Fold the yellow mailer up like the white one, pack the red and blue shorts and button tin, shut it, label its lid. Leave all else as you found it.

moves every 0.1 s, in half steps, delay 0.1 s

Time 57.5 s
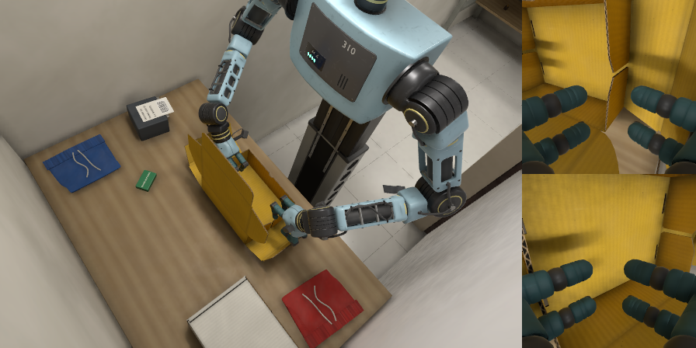C559 R513761402536580453549440437024t518480609i519519609m481519609r481481609e515687494 L554747350474590533556543429033t519524609i519476609m481476609r481525610e639684353

L555510424489500491500e526474476
Rr500496503 L546518436491500492500
L541526442492500494500
L541544442494500495500
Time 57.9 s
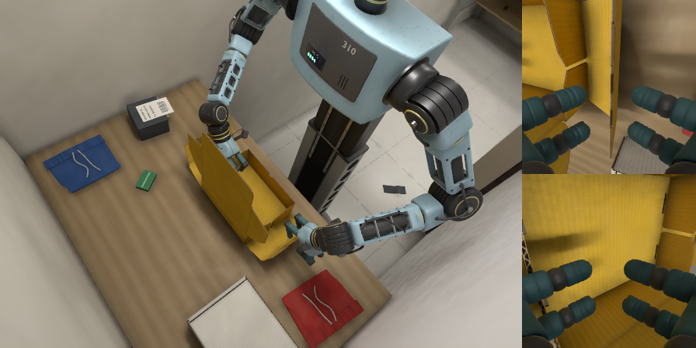C559 R513760402536580453549440437024t518480609i519519609m481519609r481480609e515687494 L561749340477593529557537427033t519524609i519476609m481476609r481525610e643680349

Rt500499501 L539566447
L527590463500500500500
L511602482502500501500
L498592501
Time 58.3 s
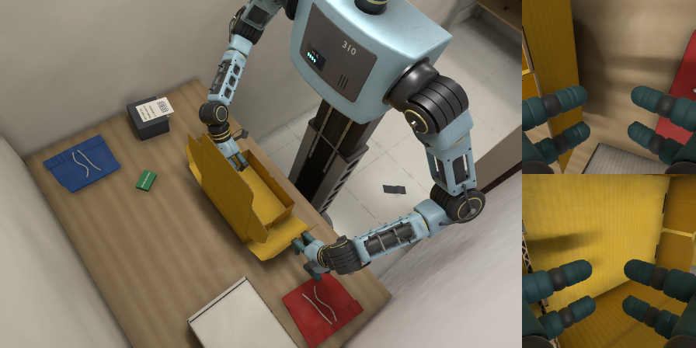C559 R513760402536580453549441437024t518480610i519519609m481519609r481480609e515687494 L567763333477593530557538427033t519524609i519476609m481476609r481525610e641681348

L489566512
Rt501500500 L478524525
L468490539e493512519
L458468550e496510522
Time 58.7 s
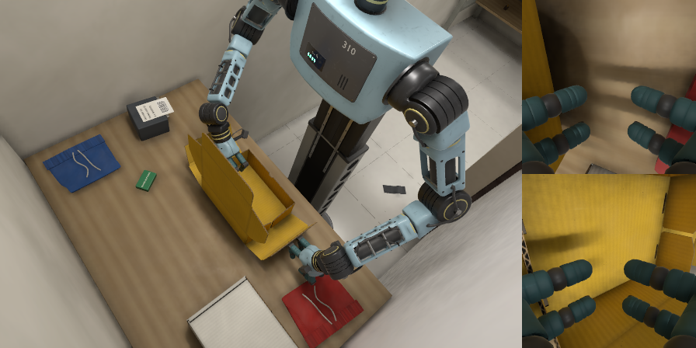C559 R513760402536580453549441437023t519480609i519519609m481519609r481480609e515687494 L564770337477593530557538427033t519524609i519476609m481476609r481525610e638685350

Rr500496502 L454462555
L451466560
Rt499500500 L450472563502500501500
L446472566509500508500
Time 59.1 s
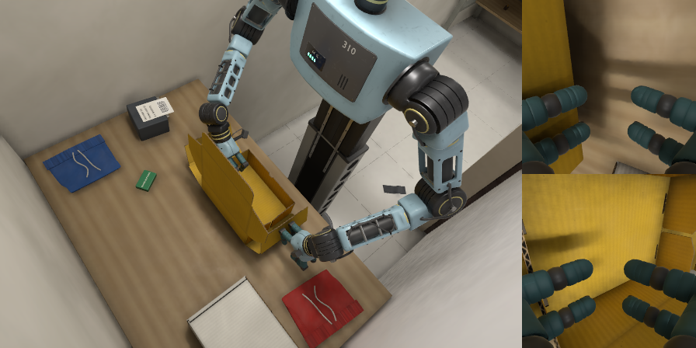C559 R513761402536580453549441437023t519480609i519519609m481519609r481480609e515687494 L556764346477593530557538427033t519524609i519476609m481476609r481525610e636686354

L448472563516500512500
Rt500499501 L461478545516500512500
Rt500499501
L490498509m500499501
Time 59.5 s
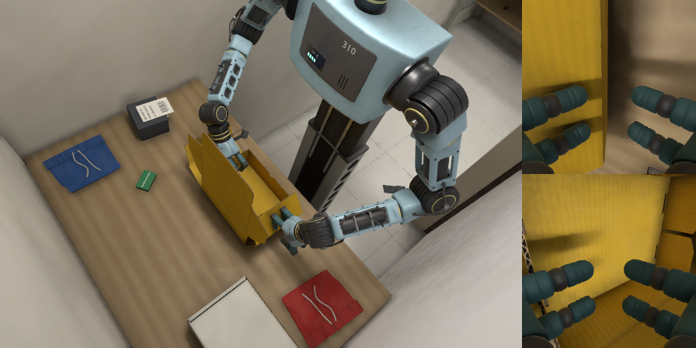C559 R513761402536580453549440437023t519481609i519519609m481519609r481480609e515687494 L550760355471589537555546430032t519524609i519476608m481476608r481525610e635688356

Li500499501
hold
Rt500499501
hold
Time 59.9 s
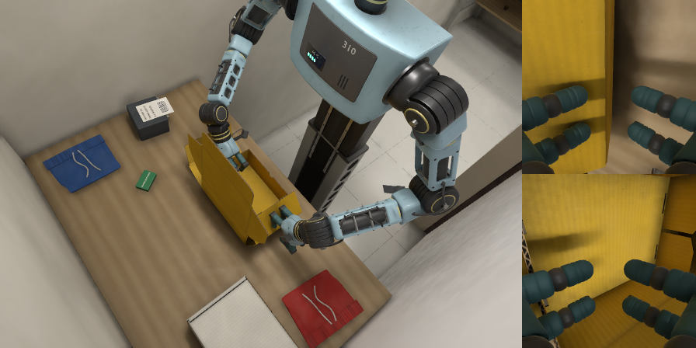C559 R513761402536580453549441437023t519481609i519519609m481519609r481480609e515687494 L549760355471588537554547431032t519524609i519476609m481476609r481525610e635688356

L484500517503500503500
L464498542510500507500i500499502m500499502
Rt500498502 L450504558
L449512561e465522531
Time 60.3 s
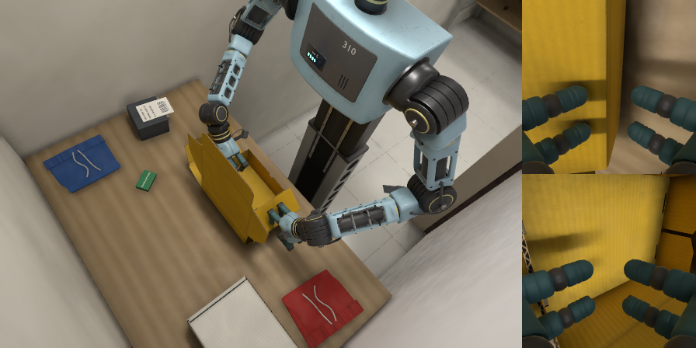C559 R513760402536580453549441437023t519480609i519519609m481519609r481480609e515687494 L544760362468585541553552433032t519524609i519476610m481476610r481525610e632689358

Rt500498501r500497502 L463516544500500500500m500499501
L478510525
hold
Rr500497503
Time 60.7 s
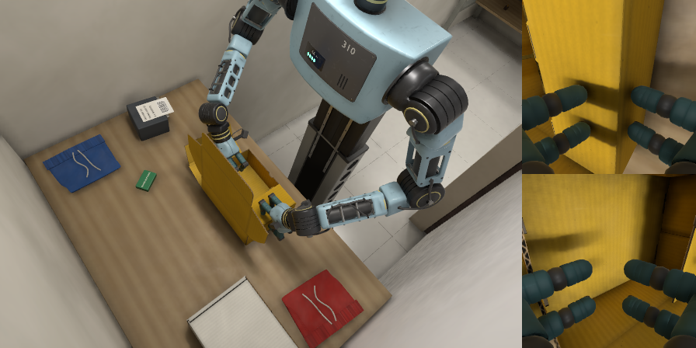C559 R513760402536580453549441437024t519480609i519519609m481519609r481480609e515687494 L541761366468586541553552433033t519524609i519476610m481476610r481525610e629692361

Li500499500m500499500
hold
Rt499500501 L498506501497500497500
L497518503486500489500i500500499
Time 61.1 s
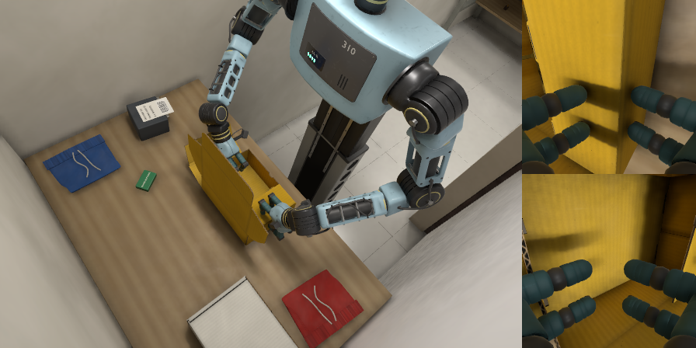C559 R513760402536580453549441437024t518480609i519519609m481519609r481481609e515687494 L541761366468586541553552433033t519524609i519475610m481475610r481525610e629692361

Rt499500500 L495530504475500480500
Rt500499500 L495540504467500474500
L496546501464500471500
L498548499462500471500
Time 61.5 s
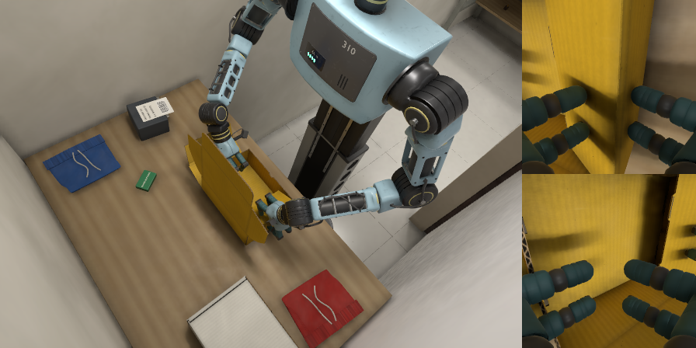C559 R513760402536580453550441437023t518480609i519519609m481519609r481481609e515687494 L541768367482595524559530425033t519524609i519476609m481475609r481525610e624693363

Rt501499501 L499548498462500471500i500500501
Rr500496502 L503544495464500471500m500501500
L505536490467500474500t500497498i500506498m500505498r500495497
L510522485473500479500t500491495i500513493m500513493r500487493
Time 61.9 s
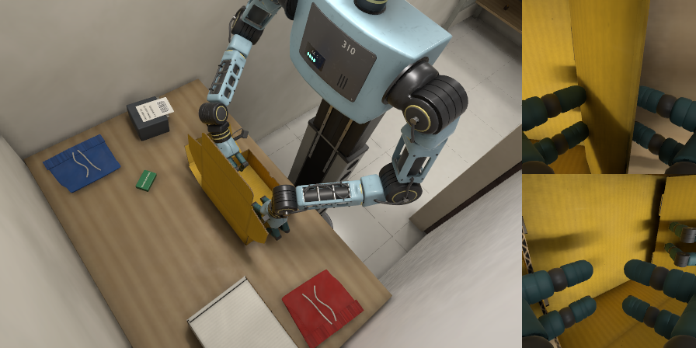C559 R513761402536580453549441437023t519480609i519519609m481519609r481481609e515687494 L542775366496600506562507422032t519524609i519476609m481476609r481524609e616695365

L511512480479500485500t500487492i500519488m500519488r500481488
L509506483i500518488m500518488r500484489
Rr500495503 Lt500490493i500517489m500517489r500486491
L506500492t500493495i500514492m500513492r500491496
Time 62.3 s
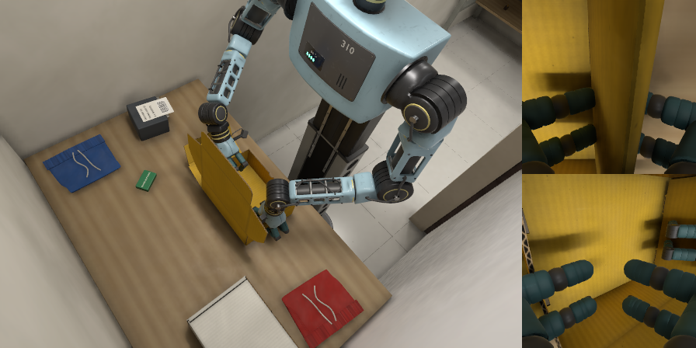C559 R513761402536580453549440437023t519481609i519519609m481519609r481481609e515687494 L543776363502600496562496422013t519514606i519486605m481485605r481513603e613696366

Li500512493
Rt500498501 Lr500493498
Rr500494503 Li500511492
Lr500494499
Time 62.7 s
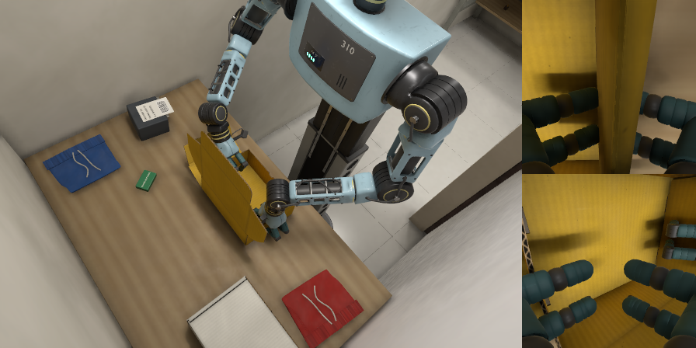C559 R513761402536580453549440437023t519480609i519519609m481519609r481481609e515687494 L543776363503600496562495422009t519512606i519487606m481486606r481511602e614696366

L505502494502502499500i500511491
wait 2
Rt500499501
L503500497500500500500m500510491r500495500
hold
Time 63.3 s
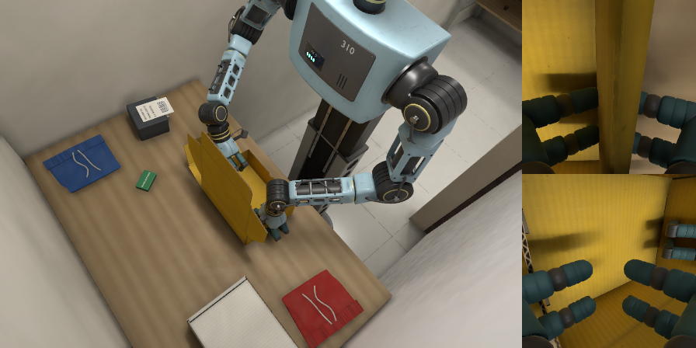C559 R513760402536580453550440437023t519480609i519519609m481519609r481481609e515687494 L543776363503600496562495422009t519512606i519487606m481486606r481511603e613696366

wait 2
Lm500511491
L503498497
Rr500494504 Li500511490
Lr500496500
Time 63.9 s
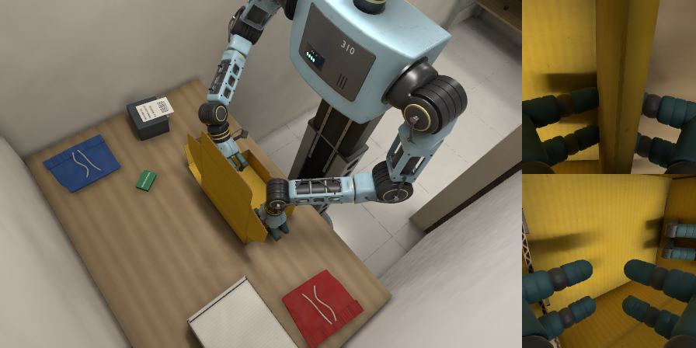C559 R513760402536580453550440437023t519480609i519519609m481519609r481481609e515687494 L543776363503600495562494422009t519512606i519487606m481487606r481511603e613696366

hold
hold
L503500497504502501500t500498497i500506495m500506495r500498500
Lt500500501i500500501m500499500r500499500
L503500497505502503500t500502500i500498500m500498500r500502500
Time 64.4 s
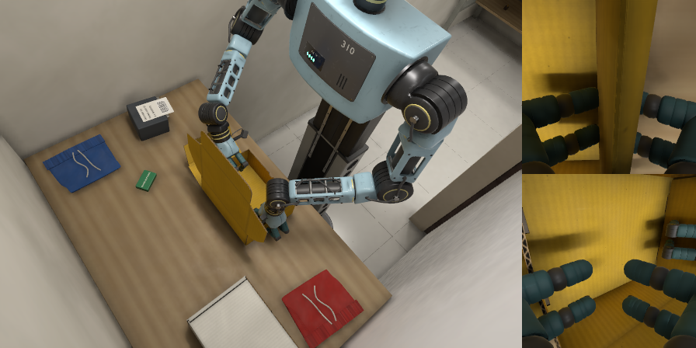C559 R513760402536580453550440437023t519480609i519519609m481519609r481480609e515687494 L543776363503600496562495422010t519512606i519486606m481486607r481512603e613696366

Rr500494503 L501500498505500503500t500504500i500496500m500496500r500504500
L502502499505500503500t500507501i500495500m500495500r500507502
Rt500500501 L500502500505500503500t500507502i500495501m500495501r500508504
Rt500500501 L500502500506500505500i500495501m500495501r500506504
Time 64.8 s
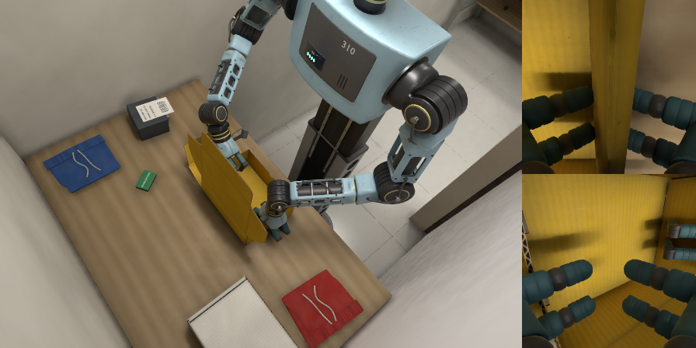C559 R513760401536580453550440437023t519480609i519519609m481519609r481480609e515687494 L543776363502600498562497422023t519519607i519480608m481479608r481517605e614696365

Rt500500501 L498500501t500497502i500498501m500498501r500499504
Rt500499500 Lt500496501i500499501r500498503
Rt500499500 Lm500500501r500497502
Lt500495500r500496500
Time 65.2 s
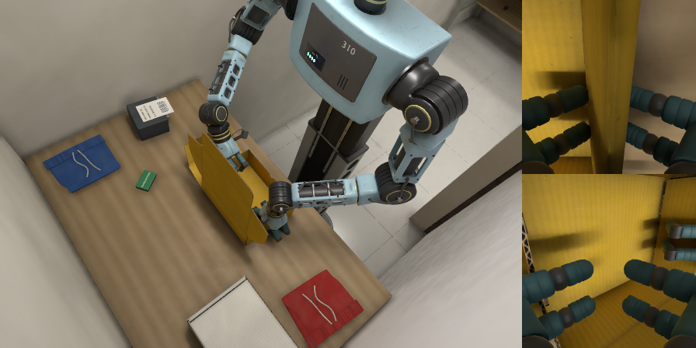C559 R513760401536580453550440437023t519480609i519519609m481519609r481480609e515687494 L543776363500600499562499422023t519517609i519477609m481477609r481517609e615696365

L499502498499500498500t500495500r500495500
Lt500495500r500495500
Lt500495500r500495500
Lt500501500r500495500
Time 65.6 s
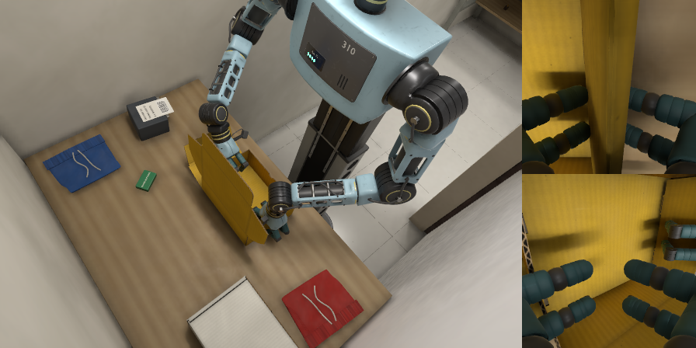C559 R513760401536580453550440437023t519480609i519519609m481519609r481480609e515687494 L543776363501600499562499422018t519512609i519477609m481477609r481512609e614696365

L500500500498500499500t500501500r500495500
Lt500498498i500503498m500504498r500498498
Lt500492495i500511494m500512494r500491493
Rt500499500 Lt500488492i500518489m500518488r500486487
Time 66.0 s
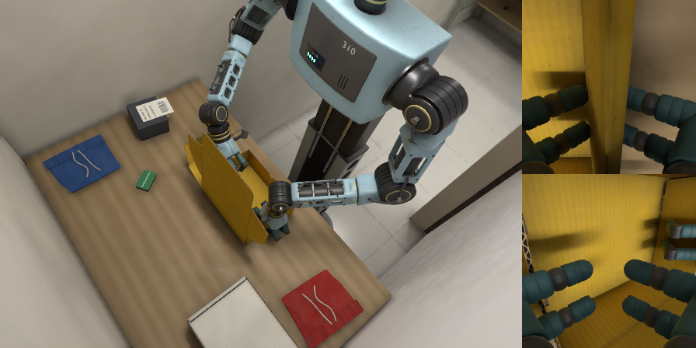C559 R513760401536580453550440437023t519480609i519519609m481519609r481480609e515687494 L544776363501600498562498422015t519510608i519479608m481479608r481510608e614696365

Rr500495503 L498500499499502498500t500489492i500518488m500518487r500484486
L498500501i500514491m500514490r500487490
L496500501t500494497i500511492m500511492r500490493
hold
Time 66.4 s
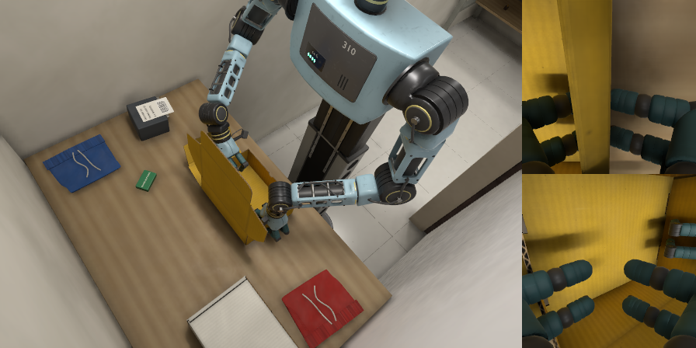C559 R513760401536580453550441437024t519480609i519519609m481519609r481479609e515687494 L544776362502600498562497421003t519505604i519485606m481485606r481505604e614696365

Rt500501500 Lt500496498r500491494
Rr500497502
hold
L496502501498500499500t500497499i500509494m500509494r500493496
L498508499492500494500i500508494m500508494r500494497
